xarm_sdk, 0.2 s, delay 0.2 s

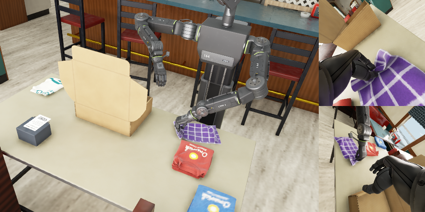R 370 -245 222, 0 0 -100, 71 71 0, 44, tips 13 11 104, 18 68 106, 3 68 105, -11 68 102, -23 70 92. L 460 -64 14, 0 -1 -100, -25 97 -1, 0, tips 13 -31 105, 18 -42 106, 7 -43 106, -11 -39 103, -23 -40 92. Base. Camera 1671 240 1031, -77 -28 -58, -40 91 9
right.set_servo_cartesian([370.0, -245.4, 222.3, 179.9, -0.1, 135.0])
right.set_gripper_position(464)
right.move_thumb(12.5, 10.9, 104.5)
right.move_index(17.6, 67.5, 105.5)
right.move_middle(3.4, 67.5, 105.2)
right.move_ring(-10.7, 68.4, 102.2)
right.move_little(-23.5, 69.7, 91.8)
left.set_servo_cartesian([459.9, -64.3, 14.1, -179.5, 0.0, -165.7])
left.set_gripper_position(0)
left.move_thumb(12.9, -30.5, 105.3)
left.move_index(18.3, -42.3, 105.6)
left.move_middle(6.5, -42.8, 105.8)
left.move_ring(-11.1, -38.7, 103.0)
left.move_little(-23.3, -39.7, 91.9)
base.move(0.0, 0.0, 0.0)

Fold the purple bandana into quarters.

right.set_servo_cartesian([370.2, -245.4, 222.3, 179.9, 0.0, 135.0])
right.move_thumb(12.6, 10.3, 104.8)
right.move_little(-23.4, 69.8, 91.8)
left.set_servo_cartesian([457.1, -55.5, 38.9, -177.5, -0.1, -165.1])
left.move_thumb(16.2, -62.9, 89.3)
left.move_index(15.7, -25.3, 97.6)
left.move_middle(4.4, -33.2, 100.7)
left.move_ring(-10.8, -37.7, 102.5)
base.move(-0.1, 0.0, 0.0)
